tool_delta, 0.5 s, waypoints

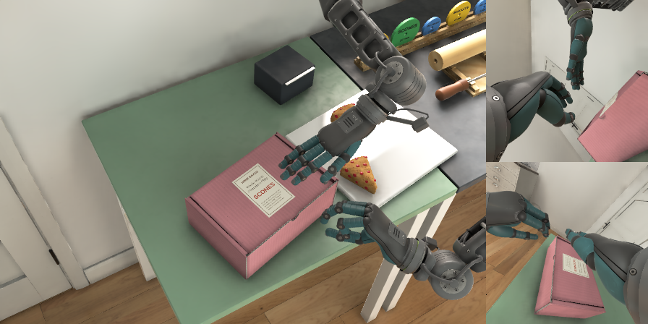R 167 842 635, -18 98 -10, -86 -20 -46, 30, tips 55 104 74, 27 143 97, 5 153 102, -18 144 97. L 158 848 518, -90 38 21, 29 88 -38, 19, tips 15 -30 124, 24 -63 125, 6 -63 125, -10 -41 66. Base. Camera 1009, 0 79 62, 100 1 0

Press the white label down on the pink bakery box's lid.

R491501526501499500499t500500500i500500499m500500500r500500500 L500501500499500500501t500500500i500500500m500500500r500500499 B500500500
